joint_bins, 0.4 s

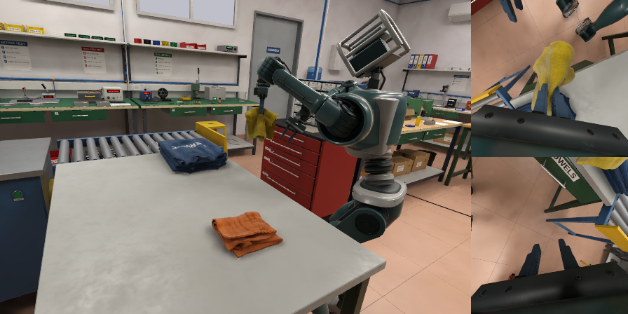R joints 113 50 -123 125 -110 48 -31, 451 -146 912, 42 26 -87, 81 34 48, 36. L joints 119 13 -106 73 -61 91 -93, 504 46 1075, 0 0 -100, -53 85 0, 9. Torso joints 351. Base. Camera -223 1138 1274, 59 -74 -33, -77 -64 6

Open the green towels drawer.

104 108 126 98 139 83 69 83 132 135 125 137 130 126 156 11 129 128 128 128
